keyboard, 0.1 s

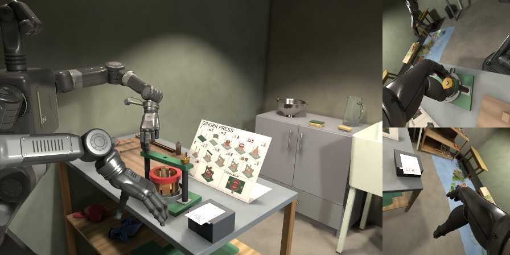R -126 444 703, 0 100 0, 100 0 -4, 96, tips 15 -12 123, 21 106 124, 4 106 125, -13 107 122, -28 104 102. L -179 431 1192, 0 100 0, 0 0 100, 24, tips 20 -27 124, 23 -66 125, 6 -65 125, -10 -43 56, -22 -42 51. Base. Camera 1434, 0 28 96, 100 -1 0

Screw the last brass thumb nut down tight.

L> x3 thumb 2 10 3 index 0 -5 2 middle 0 -5 2
